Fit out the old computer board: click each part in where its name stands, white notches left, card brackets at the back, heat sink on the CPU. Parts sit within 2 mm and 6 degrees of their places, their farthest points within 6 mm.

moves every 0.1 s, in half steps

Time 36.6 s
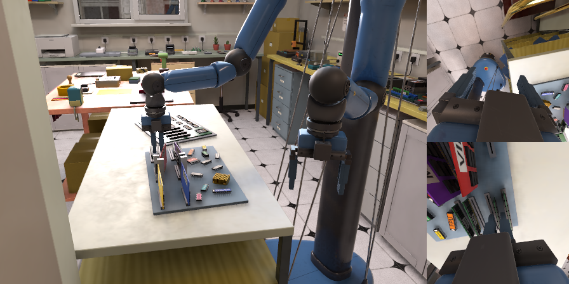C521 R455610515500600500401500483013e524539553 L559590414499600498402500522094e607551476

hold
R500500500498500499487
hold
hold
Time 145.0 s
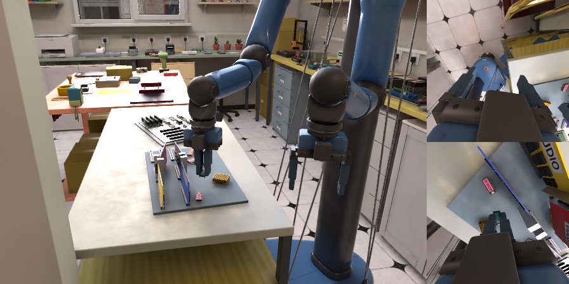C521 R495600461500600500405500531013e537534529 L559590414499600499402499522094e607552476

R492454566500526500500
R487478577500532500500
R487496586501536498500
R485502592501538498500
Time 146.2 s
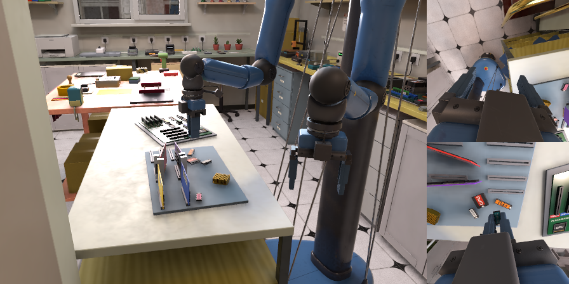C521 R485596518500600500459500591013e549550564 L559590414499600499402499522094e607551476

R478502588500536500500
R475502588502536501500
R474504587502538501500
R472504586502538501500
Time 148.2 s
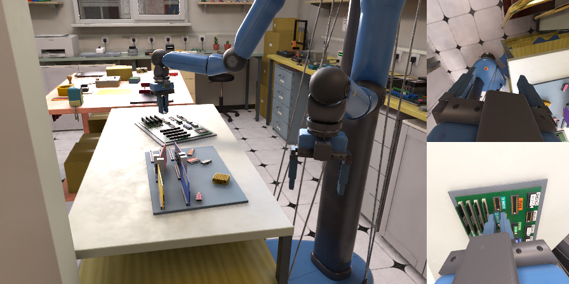C521 R446602609500600500584500554013e523541587 L559590414499600499402499522094e607551476

R491526518502508501500
R496518507500504500500
R498508503500502500500
hold
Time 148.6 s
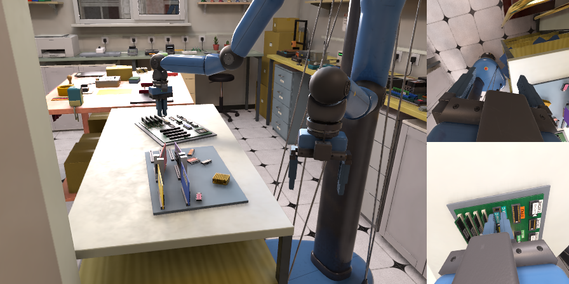C521 R445607612500600500586500551013e521539588 L559590414499600499402499522094e607551476

hold
R501510498
R501518498
R501516498
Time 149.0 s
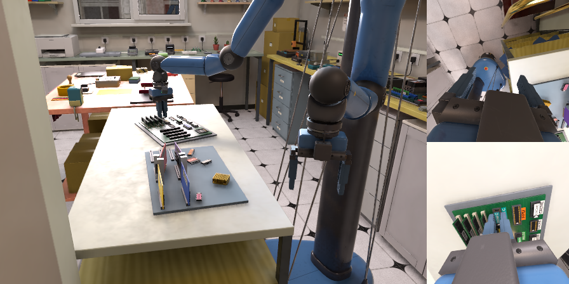C521 R445609612500600500586500551013e520539588 L559590414499600499402499522094e607552476

R500512500
hold
hold
hold
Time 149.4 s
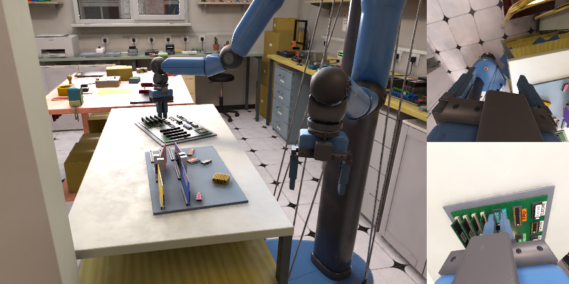C521 R445610612500600500586500551013e520539588 L559590414499600499402499522094e607551476

R500504500500500500500
hold
R500508500
R500522500
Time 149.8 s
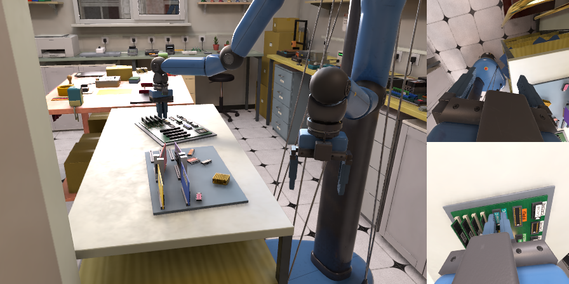C521 R445610612500600500586500551013e520539588 L559590414499600499402499522094e607551476

R500538500
R500540500
hold
hold
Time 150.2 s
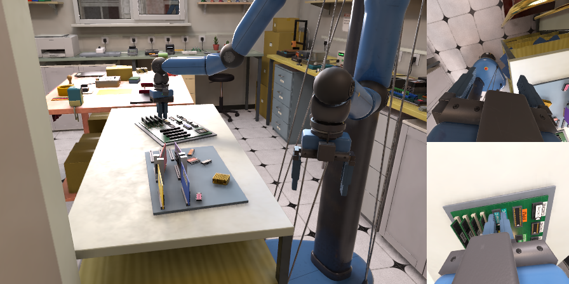C521 R445610612499600500586501551013e519538589 L560590414498600499402499522094e607551476

R500530500
R500522500
R500514500
R500508500
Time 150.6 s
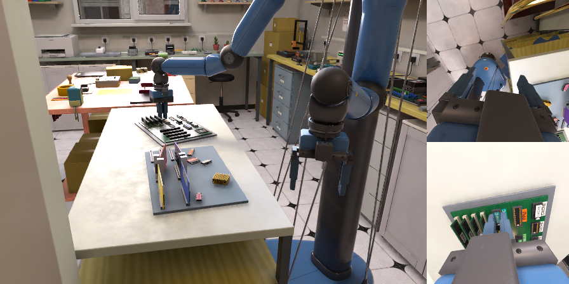C521 R445610612499600500586501551013e520539588 L559590414499600499402499522094e607552476

R500504500
R500500500
R498496499
hold
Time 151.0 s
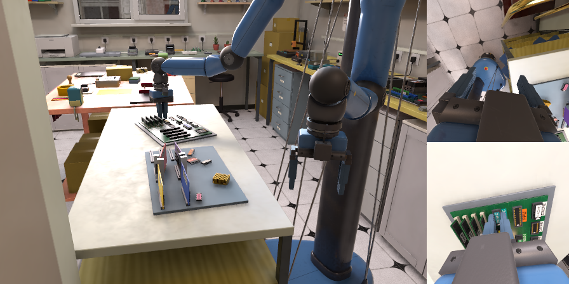C521 R445610612500600500586500551013e521540588 L559590414499600499402499522094e607552476

R497494501
hold
hold
hold
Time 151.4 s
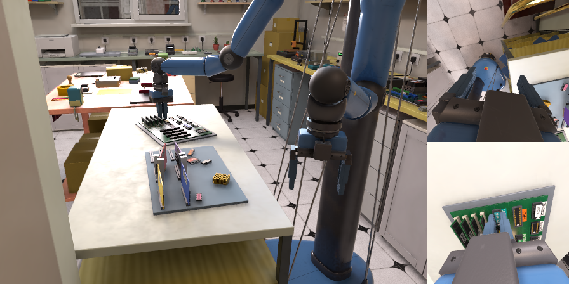C521 R445610612500600500586500551013e520539588 L559589414499600499402499522094e607552476

hold
R500496500499500502510
hold
hold
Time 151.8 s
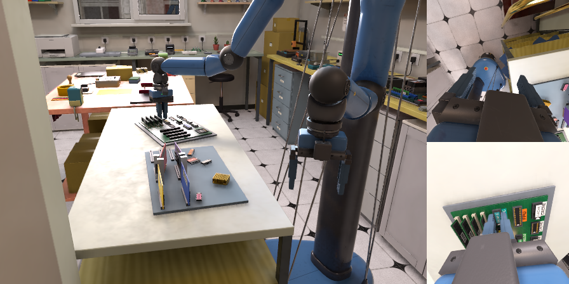C521 R445610612500600500586500551022e521539588 L559589414499600499402499522094e607551476

R500496500
hold
hold
R501494498
R505478496500498500500
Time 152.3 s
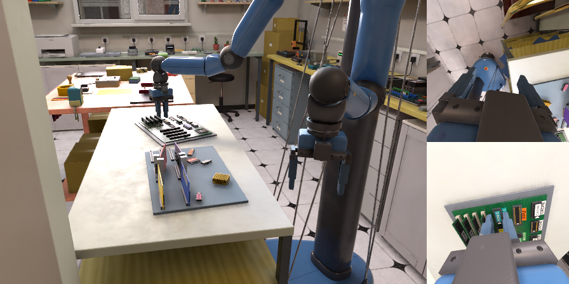C521 R445608611500600500586501551023e521539588 L559590414499600499402499522094e607551476

R514464481500490500503
R531458458501480498500
R547464440501472498500
R554482428500464500500
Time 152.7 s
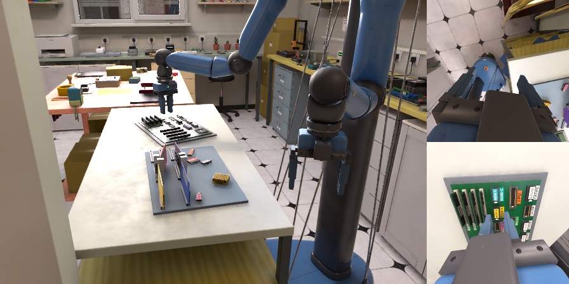C521 R452600602500600500576500565026e529544584 L559590414499600499402500522094e607551476

R558496423500462500500
R558502423500462500500
R557504424498462499500
R555504423498462499500
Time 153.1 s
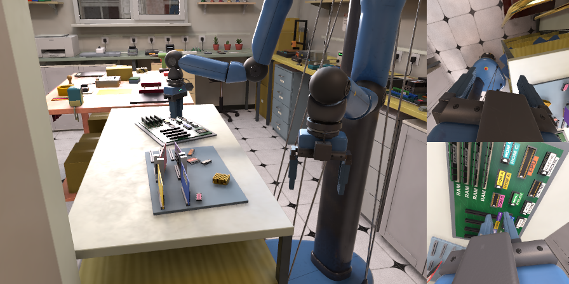C521 R465600585499600500554500584026e543549577 L559590414499600499402499522094e607551476

R553502422498462499500
R553502422500462500500
R550504420500462500500
R548504419498462499500
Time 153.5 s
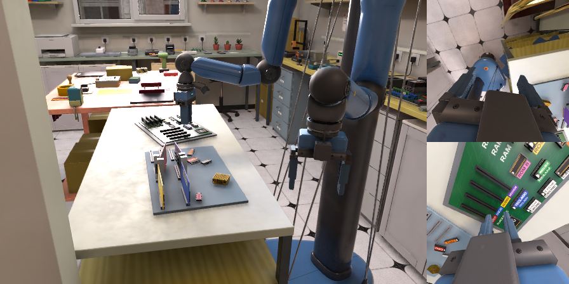C521 R477601567499600500527500596026e555551574 L559590414499600499402499522094e607551476

R545502417498462499500
R541502415498464499500
R540502414498464499500
R535502413500462500500
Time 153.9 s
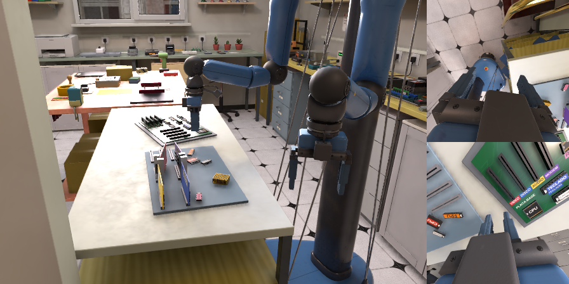C521 R486601548500600500498500600026e561551574 L559590414499600499402499522094e607551476

R532504411500462500500
R528504409498462499500
R524504409498462499500
R522506408498464499500
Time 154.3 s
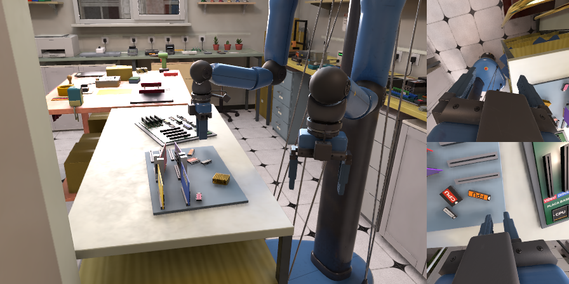C521 R492603528500600501469499595026e560551572 L559590414499600499402499522094e607551476

R520508407498464499500
R519510408498462499500
R516510413498464499500
R513512426500470500500
